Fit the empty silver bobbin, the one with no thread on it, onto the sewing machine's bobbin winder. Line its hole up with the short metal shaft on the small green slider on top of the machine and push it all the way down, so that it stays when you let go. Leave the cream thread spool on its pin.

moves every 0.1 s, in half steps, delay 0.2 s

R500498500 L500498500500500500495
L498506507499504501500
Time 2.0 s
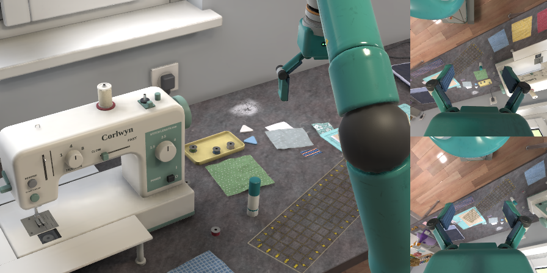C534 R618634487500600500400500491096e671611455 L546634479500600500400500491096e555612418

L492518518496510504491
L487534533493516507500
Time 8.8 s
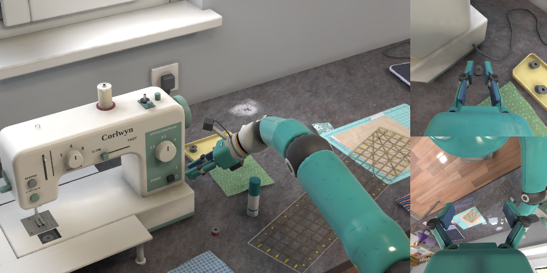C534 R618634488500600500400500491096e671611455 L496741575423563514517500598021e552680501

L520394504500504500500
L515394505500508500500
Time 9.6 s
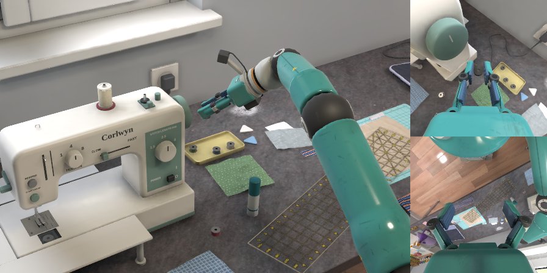C534 R618634487500600500400500491096e671611455 L503695576425563521527500596021e556653493

L494394481500510500500
L488398473500508500500
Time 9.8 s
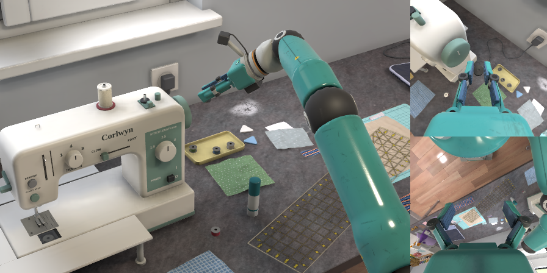C534 R618634488500600500400500491096e671611455 L503684575426563523530500595021e557648491

L480408458500508500500
L471422442500510500500
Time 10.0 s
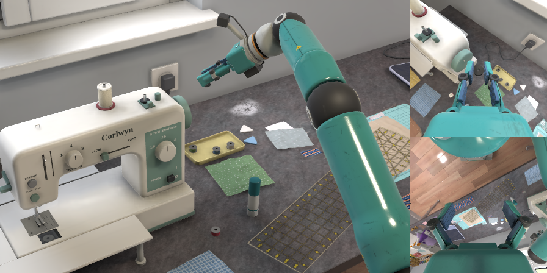C534 R618634487500600500400500491096e671611455 L502672573427563526534500594021e557644488

L456454426500510500500
L442486420500508500500
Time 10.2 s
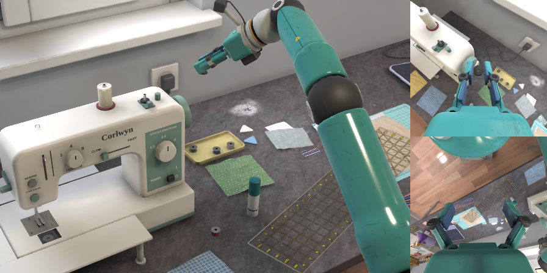C534 R618634488500600500400500491096e671611455 L499663568428563529537500593021e556638483

L434512428500508500500
L430526442500506500500
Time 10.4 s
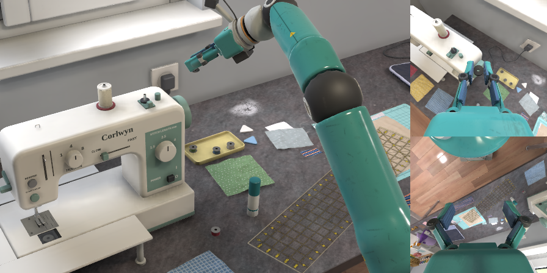C534 R618634487500600500400500491096e671611455 L494659559429563531540500592021e553631474

L439526458
L453518473
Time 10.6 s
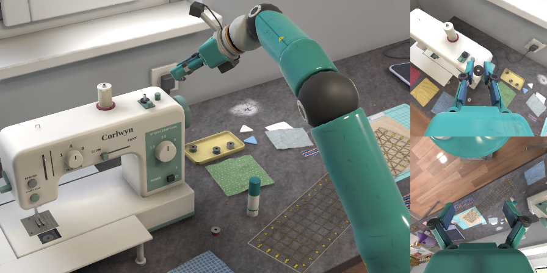C534 R618634487500600500400500491096e671611455 L486661551430563534543500590021e549627465

L469510485
L482504492
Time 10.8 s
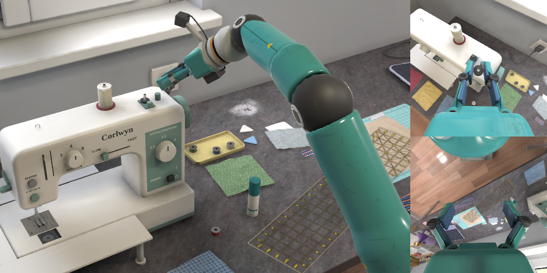C534 R618634487500600500400500491096e671611455 L480664548430563534543500590021e546626461

hold
L499498499
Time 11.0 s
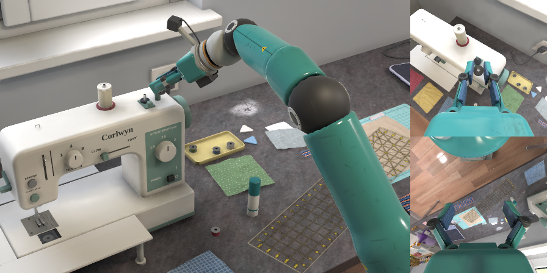C534 R618634487500600500400500491096e671611455 L477666546430563534543500590021e544626460

hold
hold
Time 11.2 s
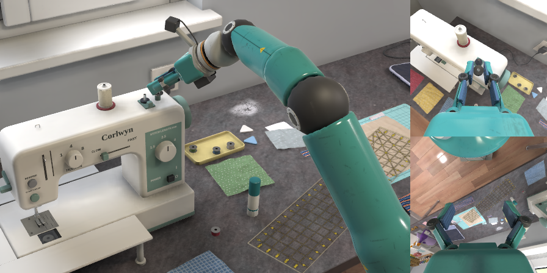C534 R618634487500600500400500491096e671611455 L476666546430563534543500590021e544626460

hold
hold
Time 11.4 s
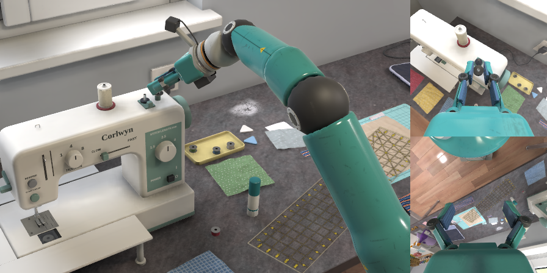C534 R618634487500600500400500491096e671611454 L476666546430563534543500590021e544626460

hold
L493498504
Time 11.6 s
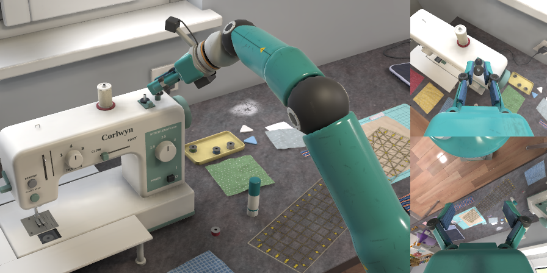C534 R618634487500600500400500491096e671611455 L476666546430563534543500590021e544626460

L484498506
L477500510
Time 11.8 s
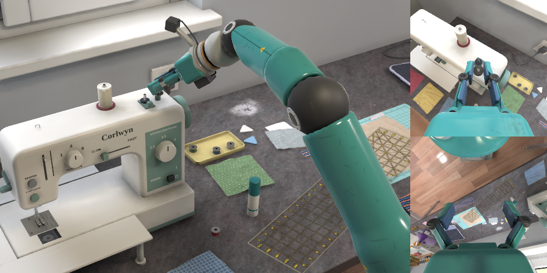C534 R618634487500600500400500491096e671611455 L476666546430563534543500590021e544626460

L473502514
L475504512
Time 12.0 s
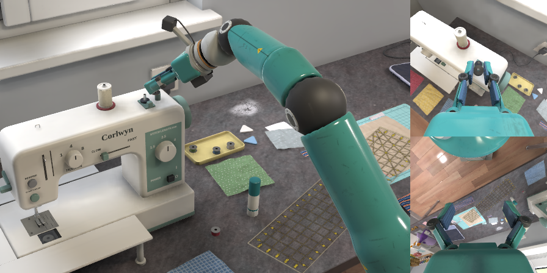C534 R618634487500600500400500491096e671611455 L474666547430563534543500590021e543628461

L481506506
L487504504
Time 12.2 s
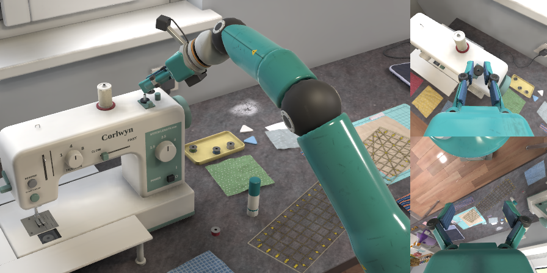C534 R618634487500600500400500491096e671611455 L471667549430563533543500590021e542630464

L494504503
L499506501
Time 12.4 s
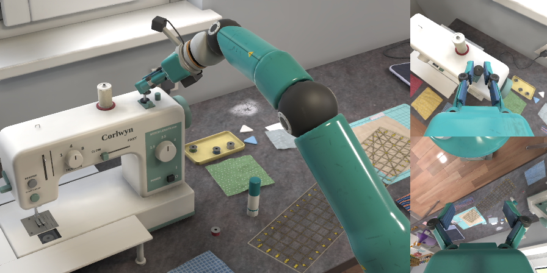C534 R618634487500600500400500491096e671611454 L469668550430563534543500590021e541631465

L501508499
L500510497
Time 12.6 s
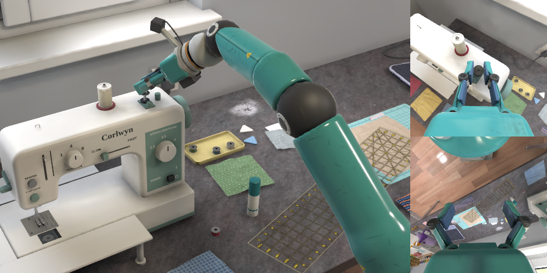C534 R618634487500600500400500491096e671611454 L469668550430563534543500590021e541632466

L499516499
L500520500
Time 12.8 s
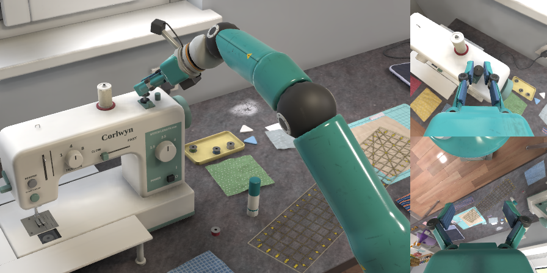C534 R618634487500600500400500491096e671611455 L469669550429562534543500590021e541632466

L500522500
L500524500
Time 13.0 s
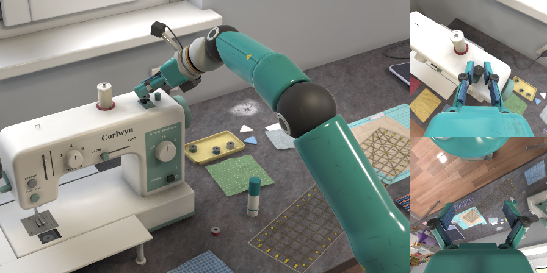C534 R618634487500600500400500491096e671611455 L469671550429562534543500590021e541632465

L500526500
L500526500
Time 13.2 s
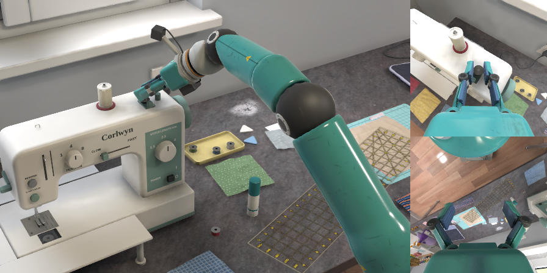C534 R618634487500600500400500491096e671611455 L469672550429562534543500590021e541632465

L500526500496500496500
hold
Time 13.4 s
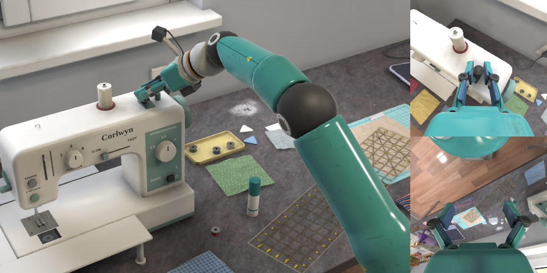C534 R618634487500600500400500491096e671611455 L469672550428561535543499590021e540632465

hold
L500514500
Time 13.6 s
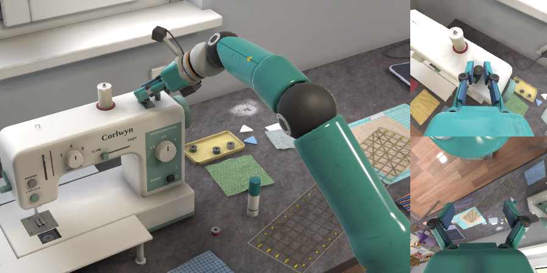C534 R618634487500600500400500491096e671611455 L469672550429561535543499590021e540632465

L500504500
L500502500
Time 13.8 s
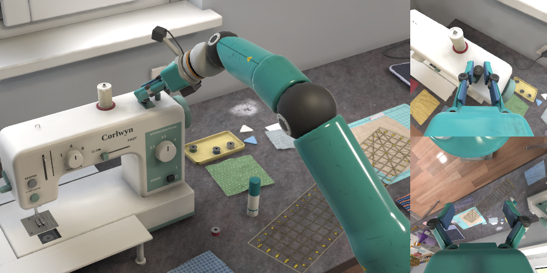C534 R618634487500600500400500491096e671611455 L469672550429561535543499590021e540632465

L500500500497500497512
hold
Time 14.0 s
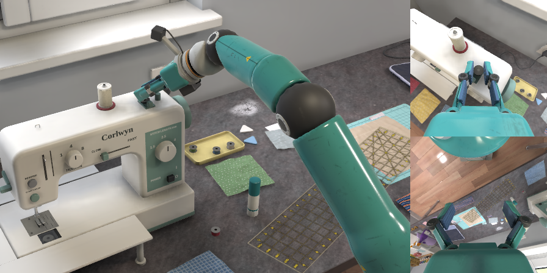C534 R618634487500600500400500491096e671611455 L469672550429562534543500590021e540632465

hold
hold
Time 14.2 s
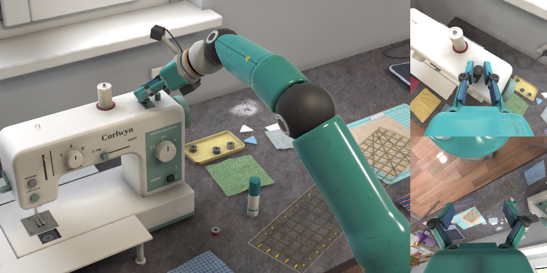C534 R618634487500600500400500491096e671611455 L469672550430563534543500590022e540633466

L501492499
L504478496
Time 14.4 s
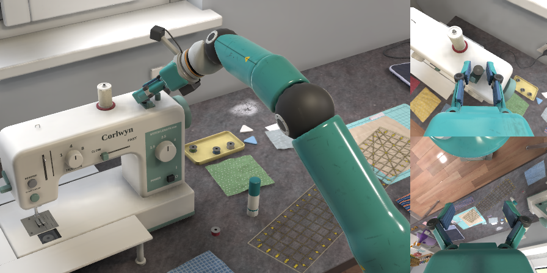C534 R618634487500600500400500491096e671611455 L469673550430563533543500590033e540633466

L509460495
L523446487
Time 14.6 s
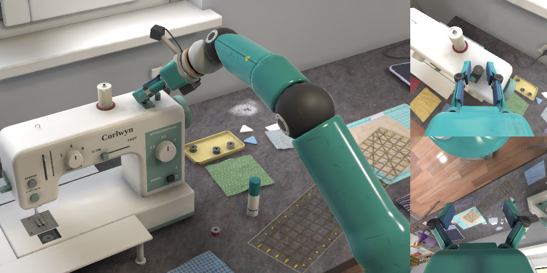C534 R618634487500600500400500491096e671611455 L469672550430563533543500590033e540633466

L542440478501500501540
L558448471500500500540
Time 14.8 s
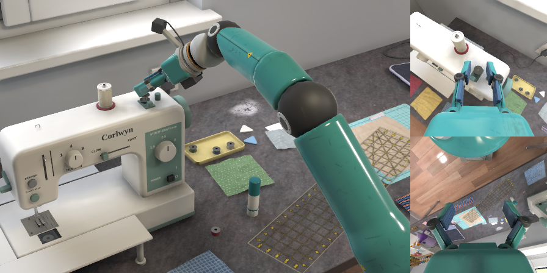C534 R618634488500600500400500491096e671611455 L470667549430563533543500590033e541632465

L561460468500500500540
L551476475500500500540
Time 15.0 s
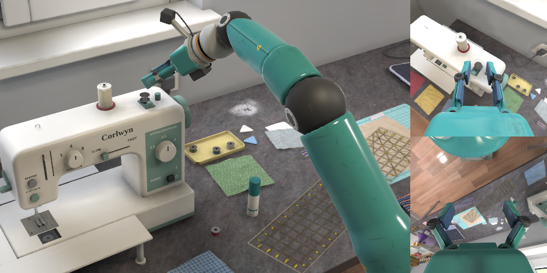C534 R618634487500600500400500491096e671611455 L476661547430563534543500590033e544628462

L535488482500500500540
L516494491499500499539
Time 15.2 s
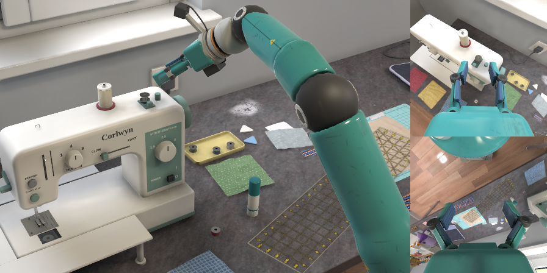C534 R618634487500600500400500491096e671611455 L482657543430562534544500590051e546624457

hold
L500500500
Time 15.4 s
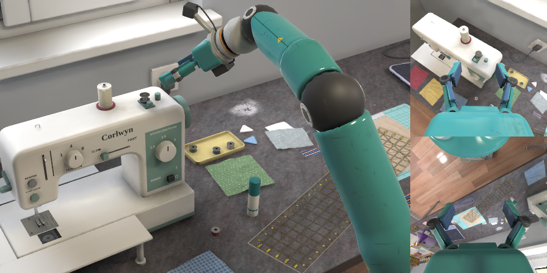C534 R618634487500600500400500491096e671611455 L486656542430562534544500590077e548621454

hold
hold
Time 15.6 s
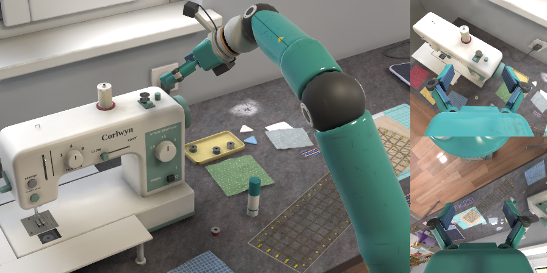C534 R618634487500600500400500491096e671611455 L486656542430563534544500590096e548621454

hold
hold
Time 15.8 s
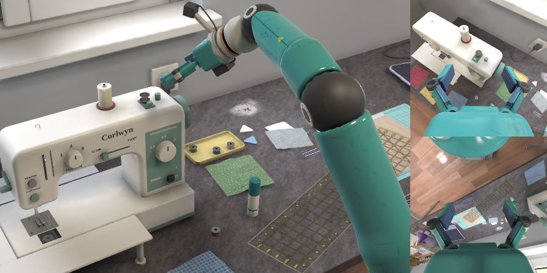C534 R618634487500600500400500491096e671611455 L486656542430563534544500590096e548621454

hold
hold
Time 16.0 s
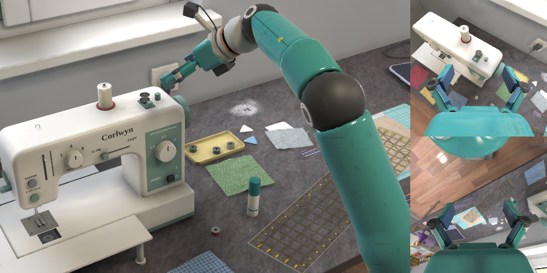C534 R618634487500600500400500491096e671611455 L486656542430563534544500590096e548621454

hold
hold
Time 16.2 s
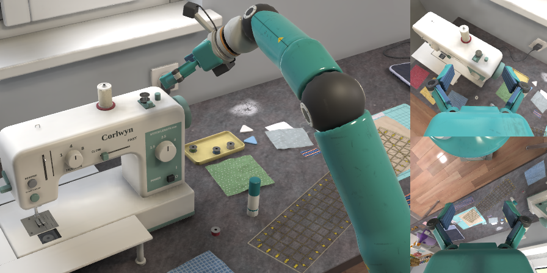C534 R618634487500600500400500491096e671611455 L486656542430563534544500590096e548621454

hold
hold
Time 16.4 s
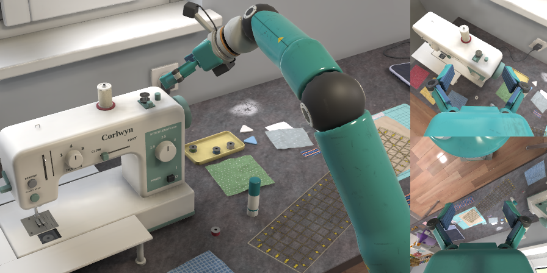C534 R618634487500600500400500491096e671611455 L486656542430563534544500590096e548621454

done
